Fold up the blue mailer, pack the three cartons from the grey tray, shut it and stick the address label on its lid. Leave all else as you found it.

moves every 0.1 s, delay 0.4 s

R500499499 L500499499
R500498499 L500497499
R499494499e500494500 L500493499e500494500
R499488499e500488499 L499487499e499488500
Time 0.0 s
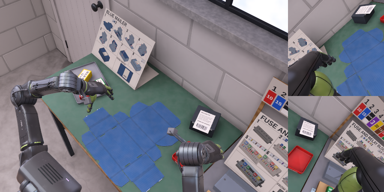C551 R555728360499600500578501562096t515488623i521606624m504606625r487607622l472604602e535719279 L455736432500600500422500437096t515512623i521394624m504394625r487393622l472396602e373728434

R499482499e500483499 L499482499e499483500
R500478498e500480500 L499478498e500480500
R500473498e499477502 L500473498e502477500
R500473499e499477502 L500474499e502477500
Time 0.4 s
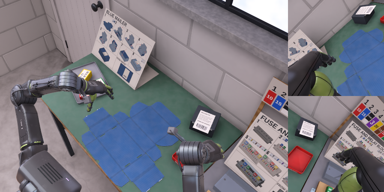C551 R555726360499600499578501562096t515488623i521606624m504606625r487607622l472604602e535718280 L455734432499600500422500438096t515512623i521394624m504394625r487393622l472396602e373727434

R499475499e499478501 L499476499e500478500
R499477499e500479500 L499478499e500479500
R499478499e500479499 L499478499e500479500
R500478498e500479499 L500477499e500479500
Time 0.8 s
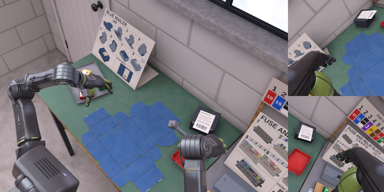C551 R555716360499600499578501562096t515488623i521606624m504606625r487607622l472604602e534709280 L455724432500600500422500437096t515512623i521394624m504394625r487393622l472396602e373718434

R500479498e500480499 L500479498e500479500
R500479498e500480500 L499479498e500479500
R499480499e500480500 L499479499e499480500
R499479499e500480500 L499478499e500480500
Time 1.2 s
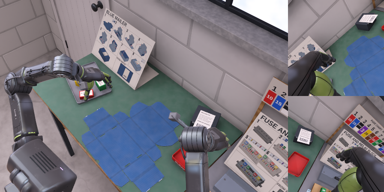C551 R555707360499600499578501562096t515488623i521606624m504606625r487607622l472604602e534700280 L455715432499600500422499437096t515512623i521394624m504394625r487393622l472396602e373709434

R499478499e500480500 L499479499e500480500
R500478498e500480500 L500479498e500480500
R500480498e500480500 L500479498e500480500
R500481498e501481499 L500480498e500481500
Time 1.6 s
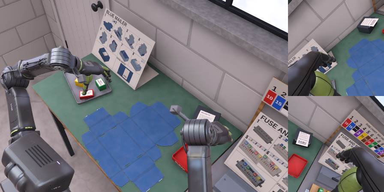C551 R555698360499600499578501562096t515488623i521606624m504606625r487607622l472604602e534691280 L455706432499600500422500437096t515512623i521394624m504394625r487393622l472396602e373700434

R499480499e501480500 L499480499e500480501
R499478499e500479500 L499478499e500479500
R499478499e500479500 L499478499e500479500
R499483498e501482499 L500483498e499481501
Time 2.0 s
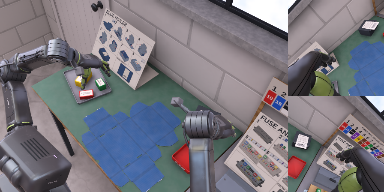C551 R555689360499600499578501562096t515488623i521606624m504606625r487607622l472604602e534682280 L455697432500600500422500437096t515512623i521394624m504394625r487393622l472396602e373691434

R499489498e502487498 L500489498e498486501
R500495499 L499494499
R500498499 L499498499
hold
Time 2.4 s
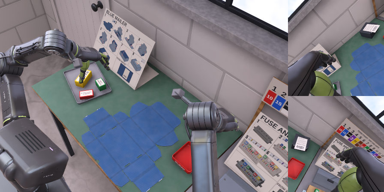C551 R555682360499600500578501562096t515488623i521606624m504606625r487607622l472604602e534673280 L455689432499600500422500437096t515512623i521394624m504394625r487393622l472396602e373682434

hold
hold
hold
B495504501
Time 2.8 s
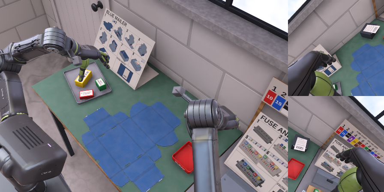C551 R555679360499600499578501562096t515488623i521606624m504606625r487607622l472604602e535670279 L455687432499600500422500437096t515512623i521394624m504394625r487393622l472396602e372679434

B485510503
B473518506
B463525509
B455531511
B450534511
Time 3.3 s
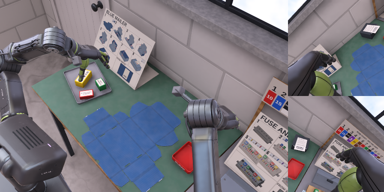C551 R555679360499600500578501562096t515488623i521606624m504606625r487607622l472604602e534670279 L455687432499600500422499437096t515512623i521394624m504394625r487393622l472396602e371679434

B448535511
B450533511
B454530511
B462526509
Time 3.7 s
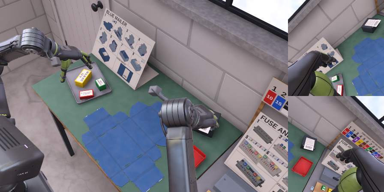C551 R536679361499600500577501564096t515488623i521606624m504606625r487607622l472604602e517670280 L434687431499600500424500436096t515512623i521394624m504394625r487393622l472396602e350679431

B471520507
B482512504
hold
hold
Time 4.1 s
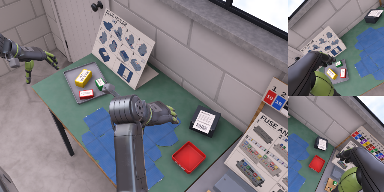C551 R510678363500600499575501566096t515488623i521606624m504606625r487607622l472604602e492670282 L406687430500600500425500433096t515512623i521394624m504394625r487393622l472396602e322679426

hold
hold
hold
hold
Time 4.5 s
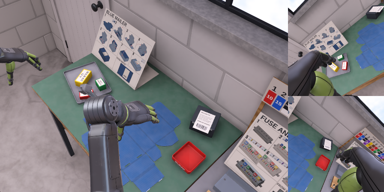C551 R495678363500600500574500568096t515488623i521606624m504606625r487607622l472604602e482670281 L390687428500600500427500432096t515512623i521394624m504394625r487393622l472396602e310678424

hold
hold
hold
hold
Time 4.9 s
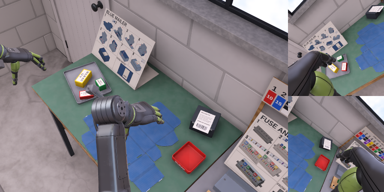C551 R499680364499600499574501568096t515488623i521606624m504606625r487607622l472604602e483670282 L394687429499600500427499432096t515512623i521394624m504394625r487393622l472396602e310679424

hold
R498499499501500501500
R496500501502500502500
R495503504503499505500
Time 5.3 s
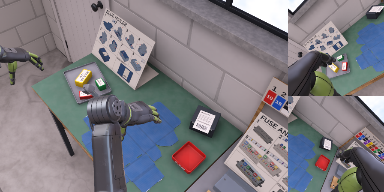C551 R497679364499600499574501568096t515488623i521606624m504606625r487607622l472604602e483670282 L392687428500600500427500432096t515512623i521394624m504394625r487393622l472396602e310679424

R493505507505499508500
R491507510507499511500e503506499 L500499499
R489507512509499514500e504507498
R486507513510499518500e505511499
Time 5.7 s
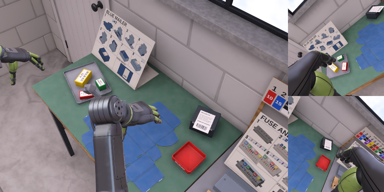C551 R497679364498600500574501568096t515488623i521606624m504606625r487607622l472604602e483670282 L392687428499600500427500432096t515512623i521394624m504394625r487393622l472396602e310679424

R484505515512500521500e506513500
R482504517513501524500e506514499
R481500517513502528500e506516499
R482496516514503531500e507518499
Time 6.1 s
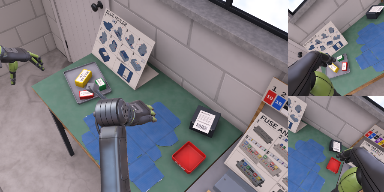C551 R492682369482598510572506569096t515488623i521606624m504606625r487607622l472604602e484673281 L392687429499600500427500432096t515512623i521394624m504394625r487393622l472396602e310679424

R484491515515504535500e507519497
R487485514515505539500e507521497
R493481512514507543500e507523497
R501476510513508546500e506523496
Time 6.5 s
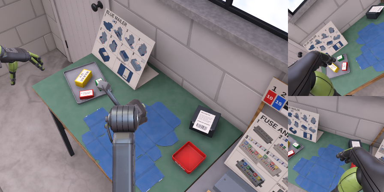C551 R484683377450582526568519570096t515488623i521606624m504606625r487607622l472604602e487679281 L392687428500600500427500432096t515512623i521394624m504394625r487393622l472396602e310679424

R510472507513509549500e505523494
R520469504512509552500e504524493
R529468501512509554500e504523495
R533466500512509555500e503520496
